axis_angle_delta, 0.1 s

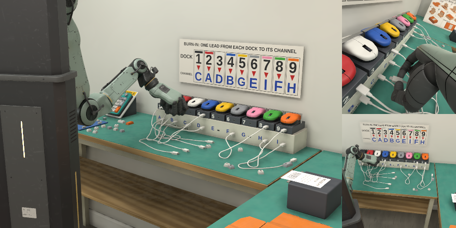R 511 -317 84, 32 -16 -93, -36 -93 4, 0, tips 22 42 128, 25 69 131, 8 54 75, -14 52 67. Base. Camera -1298 -672 552, 95 20 -24, 21 -98 0

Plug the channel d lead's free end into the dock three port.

position: 0.5 -1.8 0.0; rotation: -0.04 0.04 -1.00 8.0; thumb: 0.3 1.9 -1.0; index: 0.3 -1.9 -1.2; middle: 0.0 -0.1 0.1; ring: 0.0 0.0 0.0
